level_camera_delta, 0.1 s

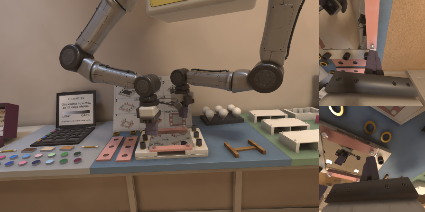R 89 256 840, 1 100 0, 85 -1 53, 0. L -46 256 657, 0 100 0, -23 1 -97, 0. Base. Camera 361, -2 24 97, 100 8 0

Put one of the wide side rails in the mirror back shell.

R500501500 L500500500 B499502505
